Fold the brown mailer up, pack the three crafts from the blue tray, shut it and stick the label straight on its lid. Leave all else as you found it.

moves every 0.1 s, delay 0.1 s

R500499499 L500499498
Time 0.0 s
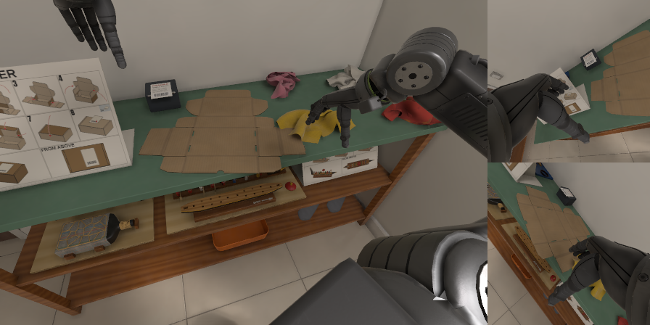C546 R542571348500600500444500583081t513490603i518589604m503590605r489590602l476588586e610559288 L443530348500600500555500417081t513510603i518411604m503410605r489410602l476412586e435493255 E466545

E509498
E533494
E566488
E599482
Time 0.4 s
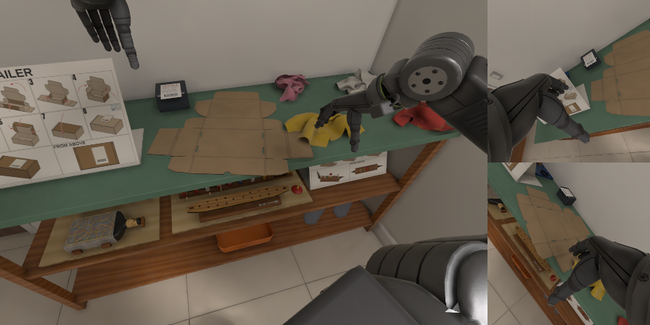C545 R550571345500600500450500587081t513490603i518589604m503590605r489590602l476588586e613559280 L452530351500600500550500413081t513510603i518411604m503410605r489410602l476412586e437493259 E470545

E624477
E635475
E632476
E614479
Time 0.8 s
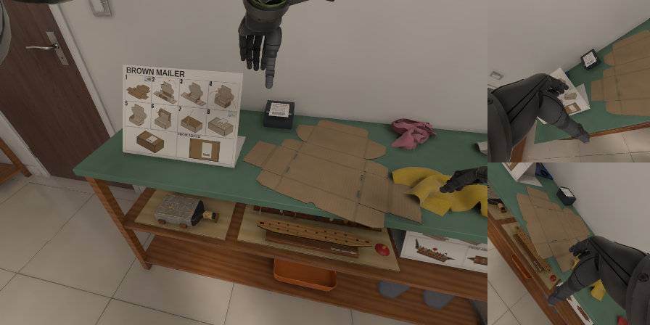C540 R599573302500600500499500600081t513490603i518589604m503590605r489590602l476588586e622561215 L516532356500600500501500400081t513510603i518411604m503410605r489410602l476412586e458495283 E499539

E583485
hold
hold
hold
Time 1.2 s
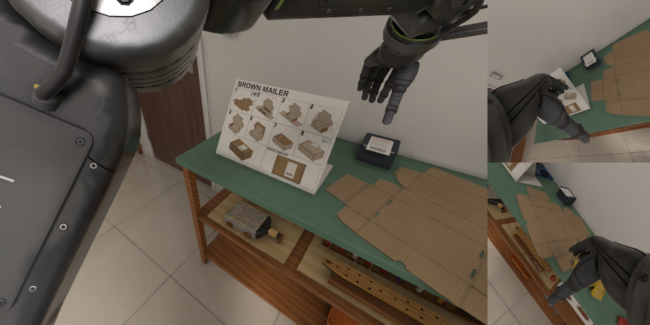C536 R618575262500600500533500594081t513490603i518589604m503590605r489590602l476588586e610563172 L558533341500600500467500406081t513510603i518411604m503410605r489410602l476412586e479496292 E519536

hold
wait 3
E495502
E474512
E445525
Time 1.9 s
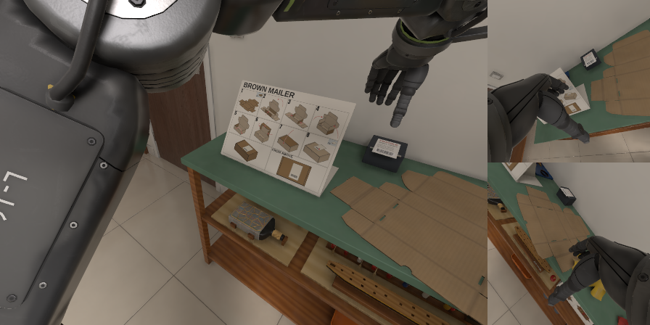C536 R618575261500600500534500594081t513490603i518589604m503590605r489590602l476588586e609563171 L559533340500600500466500406081t513510603i518411604m503410605r489410602l476412586e479496292 E520536

E423535
E421536
E442526
hold
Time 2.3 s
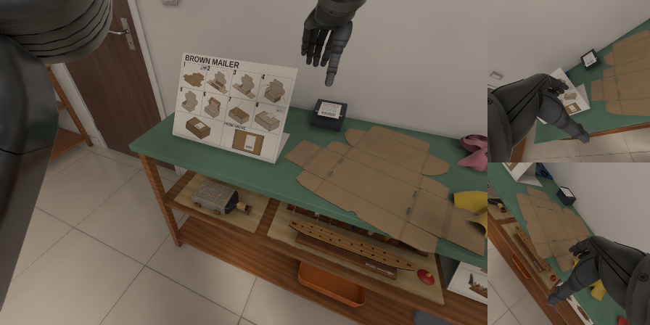C543 R606572293500600500508500600081t513490603i518589604m503590605r489590602l476588586e621560204 L528531355500600500491500400081t513510603i518411604m503410605r489410602l476412586e463494287 E505542

hold
hold
hold
hold
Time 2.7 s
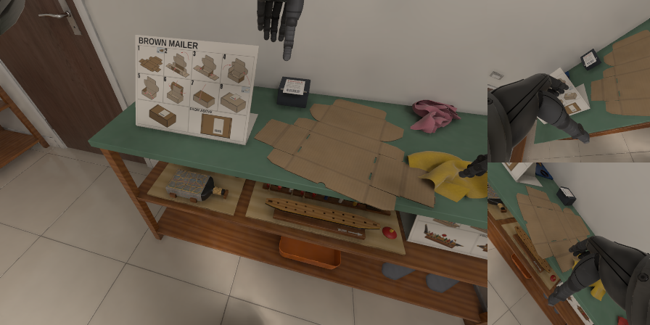C546 R598571306500600500497500600081t513490603i518589604m503590605r489590602l476588586e623559219 L514530358500600500503500400081t513510603i518411604m503410605r489410602l476412586e457493284 E498545

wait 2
B504497493
B512490477
B521483460
B529477446
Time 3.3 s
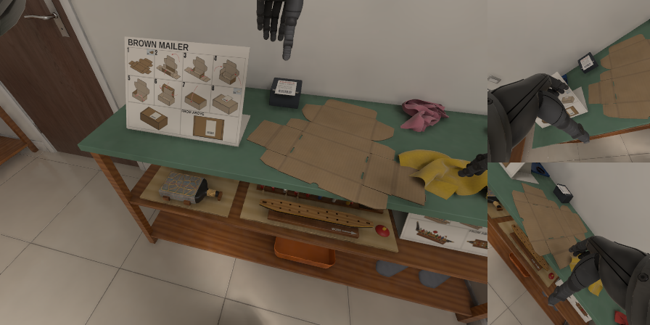C546 R599571306500600500497500600081t513490603i518589604m503590605r489590602l476588586e623559221 L514529358500600500503500400081t513510603i518411604m503410605r489410602l476412586e457493283 E498545

B533473438
R500500500 B533472437
B530474442
B524479453
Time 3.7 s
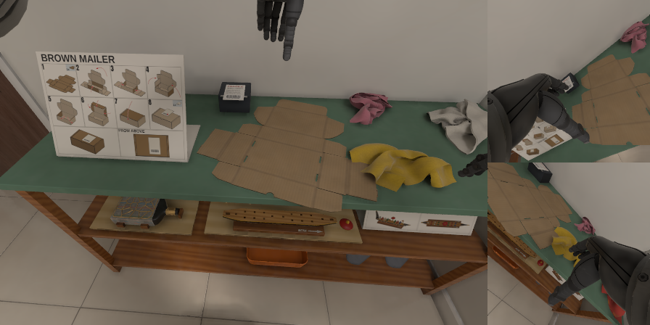C546 R598572305500600499497501600081t513490603i518589604m503590605r489590602l476588586e621559219 L514530358500600499503499400081t513510603i518411604m503410605r489410602l476412586e455493280 E498545

B516487469
hold
hold
hold
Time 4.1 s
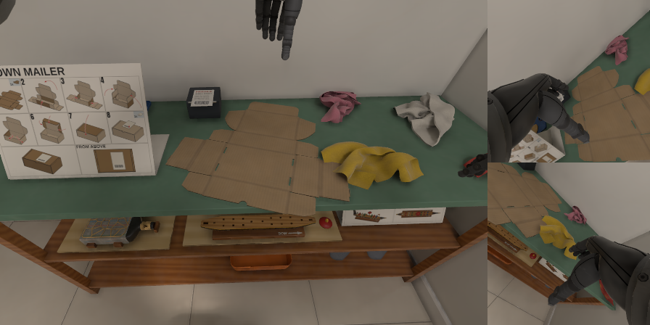C546 R597571305500600500497500600081t513490603i518589604m503590605r489590602l476588586e622559218 L513530357500600500503500400081t513510603i518411604m503410605r489410602l476412586e456492283 E498545

hold
hold
L501501501
hold
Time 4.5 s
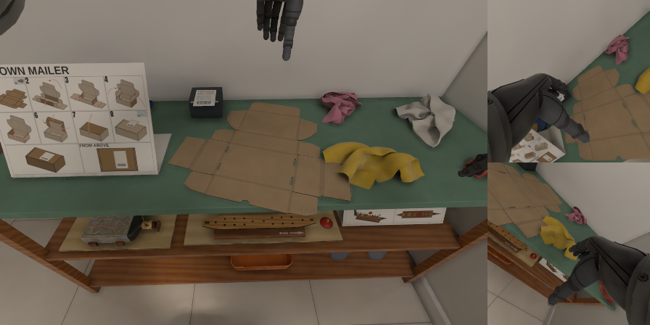C546 R598571306500600500497500600081t513490603i518589604m503590605r489590602l476588586e623559219 L514530358500600500503500400081t513510603i518411604m503410605r489410602l476412586e457493284 E498545

hold
hold
hold
hold
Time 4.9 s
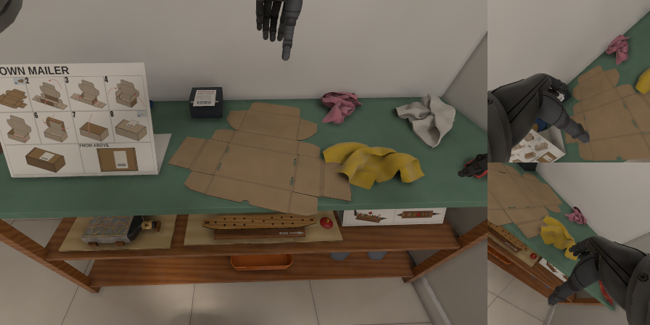C546 R598571306500600500497500600081t513490603i518589604m503590605r489590602l476588586e623559219 L514530358500600500503500400081t513510603i518411604m503410605r489410602l476412586e457493284 E498545

hold
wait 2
Li499500500m500507500r500502500
Li497500500m500525495r500521501l501508504
Li496500500m501545478r501546487l503534504
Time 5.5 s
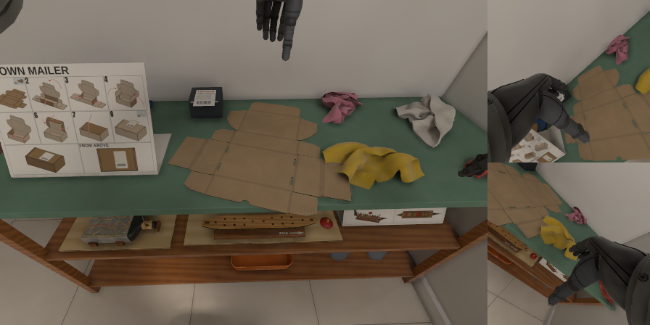C546 R598571306500600500497500600081t513490603i518589604m503590605r489590602l476588586e623559219 L514530358500600500503500400081t513510603i518411604m503412605r489410602l476412586e457493284 E498545

Li496500500m502544461r502551465l506553486
Lm501527463r502534454l505544465
Lm501509482r501512467l502522463
Lm501502494r501502488l500504477
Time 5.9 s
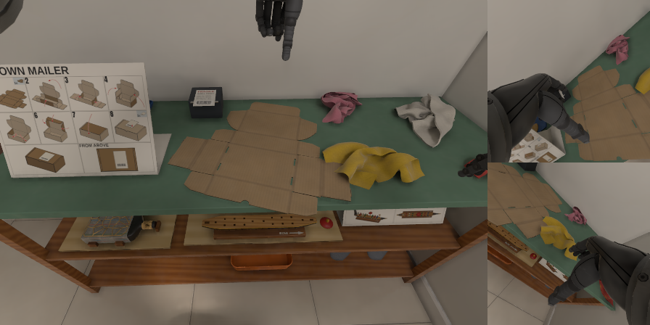C546 R598571306500600500497500600081t513490603i518589604m503590605r489590602l476588586e623559219 L514530358500600500503500400061t513510603i513412604m505462570r491465571l482464575e457493284 E498545

Lm500500497r500500498l500500493
Lr500500498l501499496
Ri499500500m500493500r500498500 Lr500499497
Ri497500500m500474495r500479500l501492504 Lr500500498
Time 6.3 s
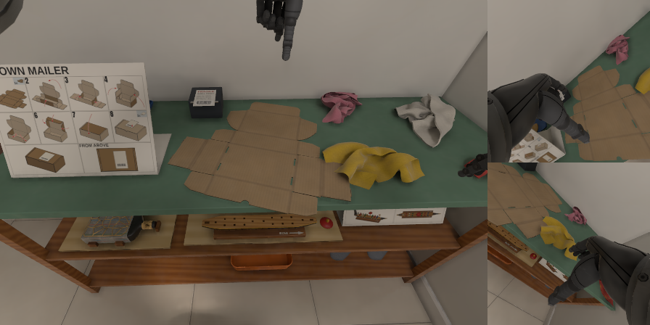C546 R598571306500600500497500600081t513490603i518589604m503590605r489590602l476588586e623559219 L514530358500600500503500400060t513511603i513412604m505463563r492467558l482468552e457493284 E498545

Ri496500500m501455478r501454487l503466504 Lr500500499
Ri496500500m502456461r502450465l506447486
Rm501474463r502467454l505456465
Rm500491479r501489469l502478463
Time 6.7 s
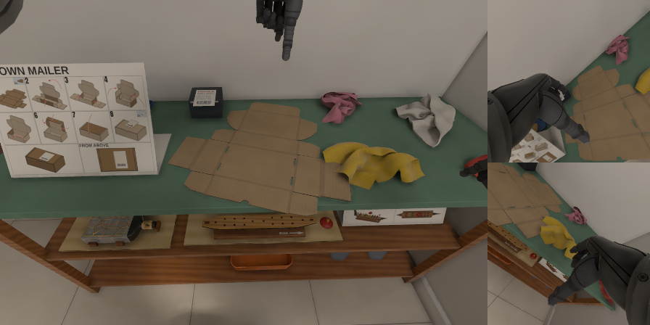C546 R598571306500600500497500600065t513490603i514589604m504545585r490545589l479554590e623559219 L514530358500600500503500400060t513511603i513412604m505463562r492467555l482467550e457493284 E498545

Rm501499493r501498486l500498478
Rm500500498r500500496l500500493
Rl501500496
R498500500
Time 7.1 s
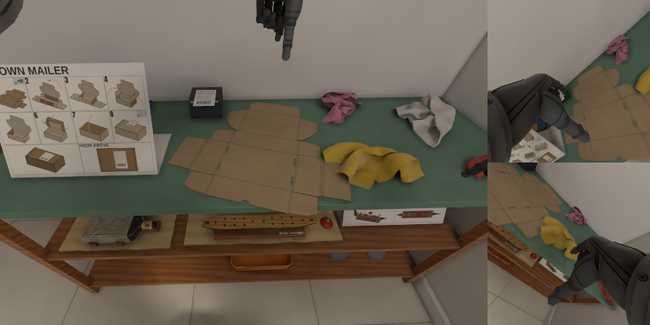C546 R598571306500600500497500600060t513489603i513588604m505537563r492534557l482533553e623559219 L514530358500600500503500400060t513511603i513412604m505463562r492467555l482467550e457493284 E498545

R497502501500498501500
R495505503501496501500e500506502
R492508505501494502500e500511505
R489510507502491503500e499515509
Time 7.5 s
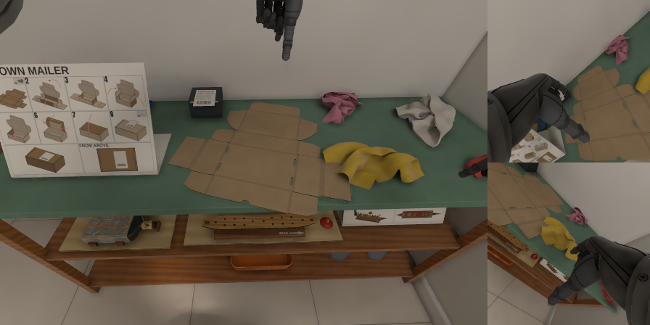C546 R597572306499600500495500600060t513489603i513588604m505537563r492534556l482532550e623559219 L514530358500600500503500400060t513511603i513412604m505463562r492467555l482467550e457493284 E498545

R485513510502488504500e499517512
R481515513502486504500e500519513
R477517516503484504500e499521518
R472518518504481504500e498522522
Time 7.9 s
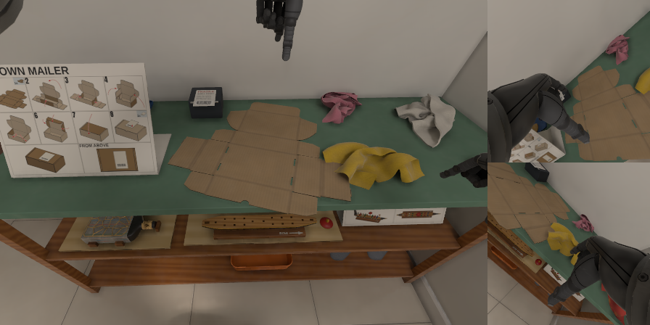C546 R593576309495600501484498599060t513489603i513588604m505537563r492534556l482532550e623565223 L514530358500600500503500400060t513511603i513412604m505463562r492467555l482467550e457493284 E498545

R467518520506479504500e497522524
R462518521507477503500e497520526
R458517522508476503500e496519530
R455515522508474502500e496517533
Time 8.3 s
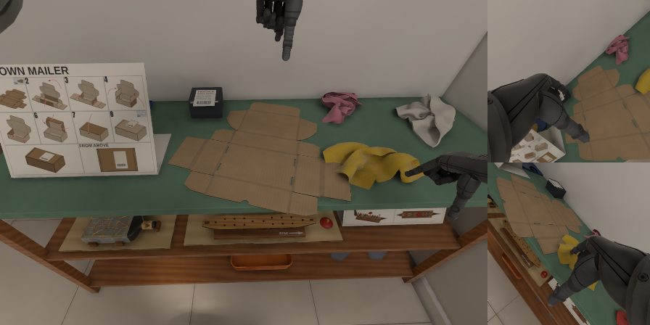C546 R584582316491599504463493593060t513489603i513588604m505537563r492534556l482532550e622571230 L514530358500600500503500400060t513511603i513412604m505463562r492467555l482467550e457493284 E498545

R452514522509473501500e495514536
R451512521510473499500e494511538
R450511519510473498500e494508538
R452509516511474497500e494504536
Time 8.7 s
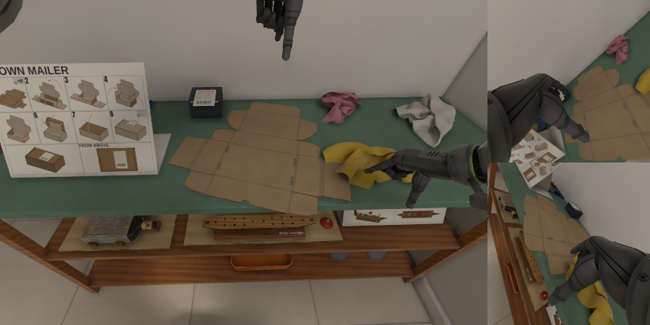C546 R569587323488599510438485577060t513489603i513588604m505537563r492534556l482532550e621575241 L514530358500600500503500400060t513511603i513412604m505463562r492467555l482467550e457493284 E498545

R454508514511474496500e494500535
R458508512511476495500e494497533
R462508510510478494500e495493531
R467507509510480494500e496491527
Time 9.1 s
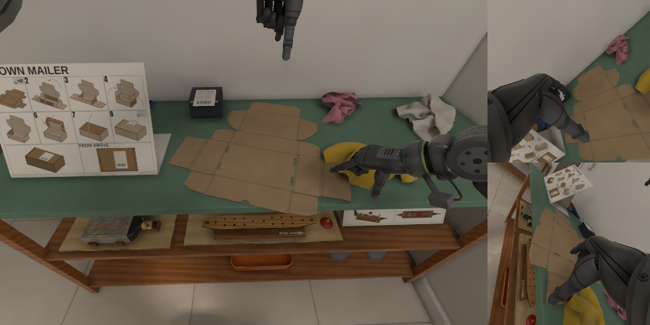C546 R555590329489598517419481555060t513489603i513588604m505537563r492534556l482532550e619575253 L514530358500600500503500400060t513511603i513412604m505463562r492467555l482467550e457493284 E498545

R472507507509482494500e496489524
R477506505508484494500e497488520
R482506504507487495500e498488516
R486505503506489495500e498490513
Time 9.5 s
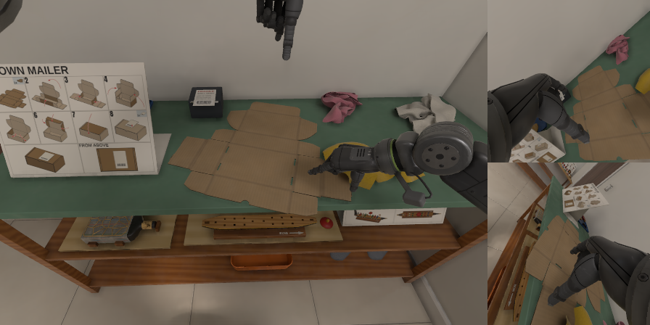C546 R546593332492597525408483535060t513489603i513588604m505537563r492534556l482532550e618572261 L514530358500600500503500400060t513511603i513412604m505463562r492467555l482467550e457493283 E498545

R490504502504492496500e498491511
R493502501503494497500e499494507
R495501500
hold
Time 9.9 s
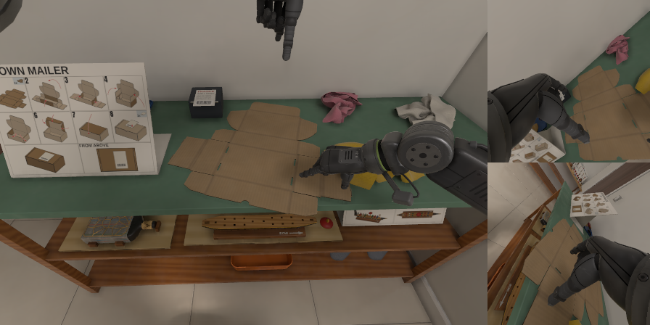C546 R542595333494595529404486524060t513489603i513588604m505537563r492534556l482532550e618569264 L514530358500600500503500400060t513511603i513412604m505463562r492467555l482467550e457493283 E498545

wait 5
R499499498
hold
hold
hold
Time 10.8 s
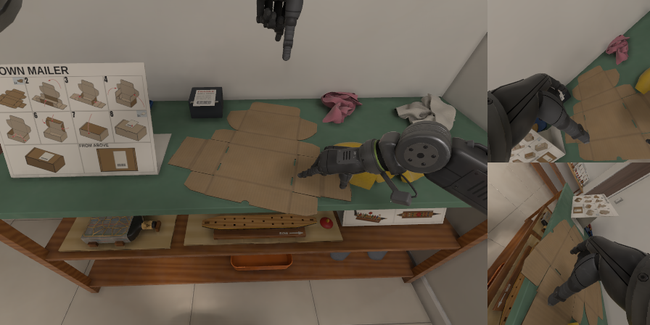C546 R541595333494595530404487523060t513489603i513588604m505537563r492534556l482532550e617569265 L514530358500600500503500400060t513511603i513412604m505463562r492467555l482467550e457493284 E498545

hold
R499499499 L499500499500499499500
L498501500499497496500
L496504501497493492500
L494507503495487487500
L492511504493481482500
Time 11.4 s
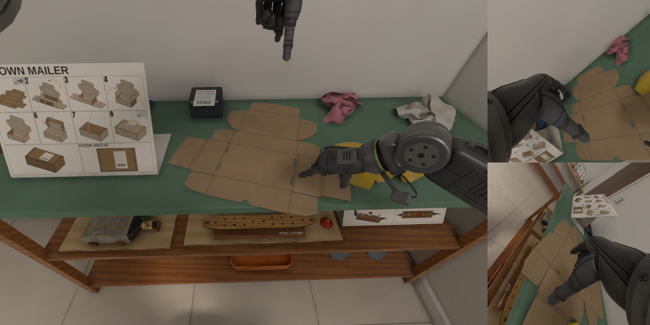C546 R541595333494595530404487523060t513489603i513588604m505537563r492534556l482532550e617569265 L514530358503600499505499400060t513511603i513412604m505463562r492467555l482467550e457493284 E498545

L490514506491475477500e482509513
L488518508488469472500e476512516
L485520510486462468500e472515518
L481523511483456465500e469517518
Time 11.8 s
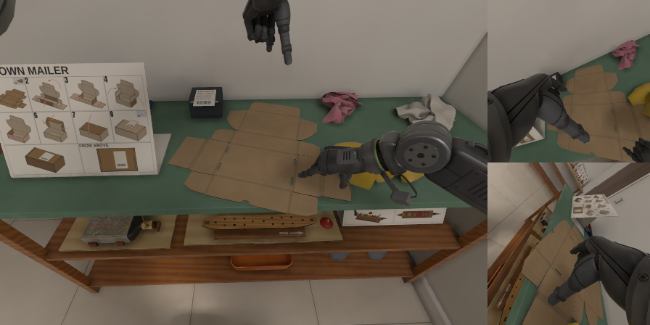C546 R541595333494595530404487523060t513489603i513588604m505537563r492534556l482532550e617569265 L512534360527596493528486405060t513511603i513412604m505463562r492467555l482467550e451495287 E498545

L477525512479451463500e466519518
L474528513476446462500e463522518
L469531513472441462500e461525518
L465535512468436463500e460528516
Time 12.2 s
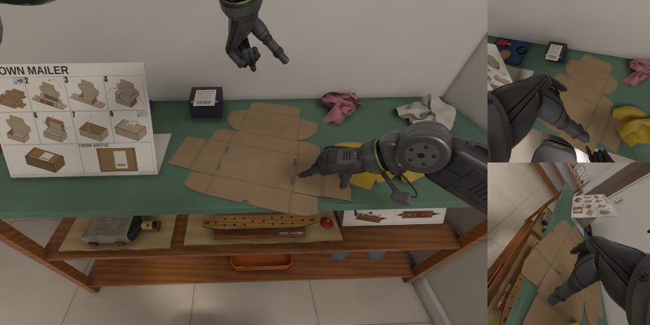C546 R541595333494595530404487523060t513489603i513588604m505537563r492534556l482532550e618569265 L507542364565576499557450435060t513511603i513412604m505463562r492467555l482467550e441500293 E498545

L461539510464433464500e458531514
R499499499 L458542507461431466500e457533511
L456545503458430468500e457535509
L454547498455430471500e458536505
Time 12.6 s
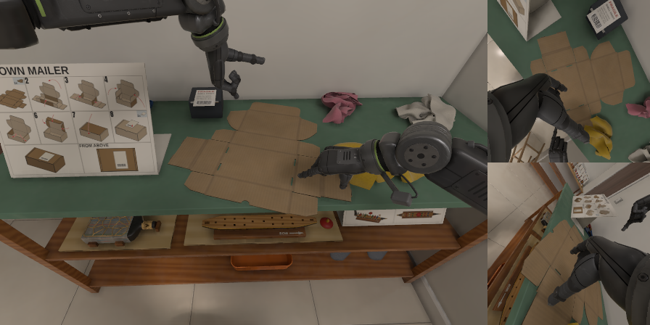C546 R542595333494595530404487523060t513489603i513588604m505537563r492534556l482532550e618569265 L497553369581550531551414504060t513511603i513412604m505463562r492467555l482467550e427509297 E498545

L454547493453431474500e459537502
L456547488452433476500e460536499
L458545484451436479500e462536497
L461543480451439481500e465534495
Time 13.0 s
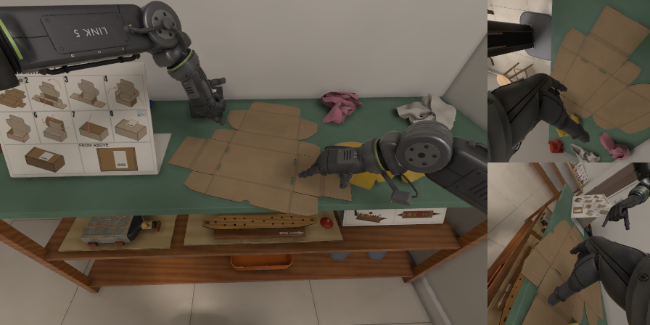C546 R542594333494595530404487523060t513489603i513588604m505537563r492534556l482532550e618569265 L482568369559552562495426567060t513511603i513412604m505463562r492467555l482467550e413520298 E498545

L465540477452444484500e468532493
L470535476454449486500e471530491
L474530476457455488500e475527491
L478525477461460489500e478523490
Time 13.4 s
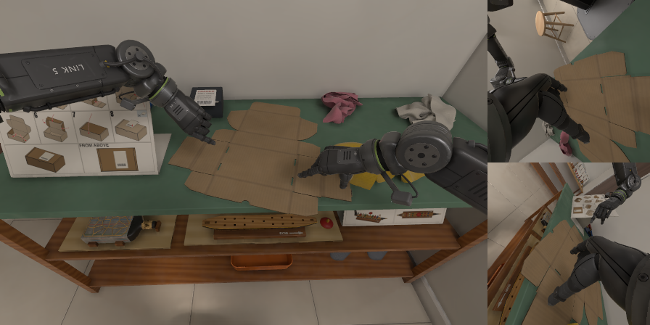C546 R542595333494595530404487523060t513489603i513588604m505537563r492534556l482532550e618569265 L469582363531576557436472572060t513511603i513412604m505463562r492467555l482467550e402530295 E498545

L482521480466466491500e482519491
L485516483471472493500e485515491
L489512486477478494500e489513494
L492508489484484496500e492508495
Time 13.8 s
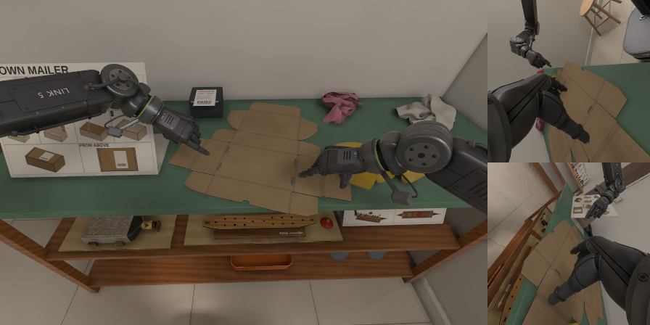C546 R542595333494595530404487523060t513489603i513588604m505537563r492534556l482532550e618569265 L463590356521592534411504545060t513511603i513412604m505463562r492467555l482467550e395537292 E498545

L496504493490491498500e495506496
L498501496495496499500e499504500
L499500498e500502500
hold
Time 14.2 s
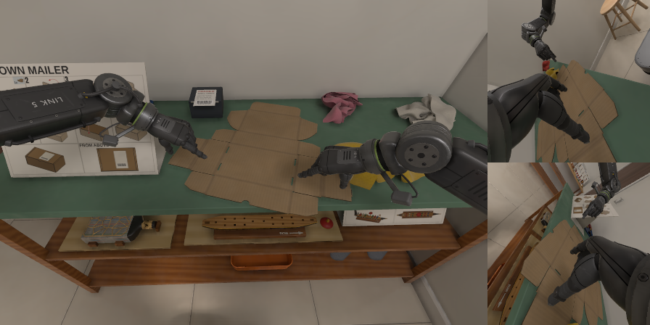C546 R542595333494595530404487523060t513489603i513588604m505537563r492534556l482532550e618569265 L461592353521595523406513530060t513511603i513412604m505463562r492467555l482467550e393539291 E498545

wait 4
L500499498
hold
hold
hold
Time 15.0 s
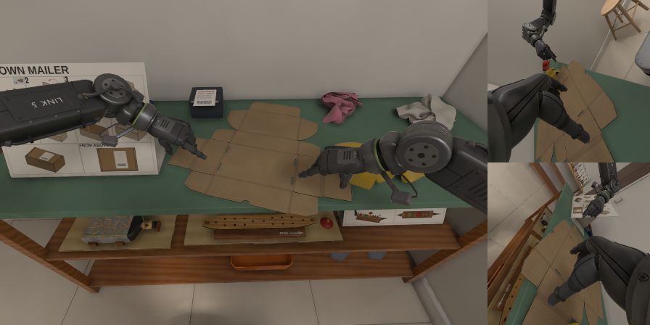C546 R542595333494595530404487523060t513489603i513588604m505537563r492534556l482532550e618569265 L461592353521595523406513530060t513511603i513412604m505463562r492467555l482467550e393539291 E498545

R500514501t500502501i500498501 L500516504t500498501i500502501
R500529504t500507501i500493500 L501533509t500493501i500507500
R499541506t500510499i500488494 L502547512t500490499i500512494
R499542507t500512494i500488489 L502550513t500488494i500513489
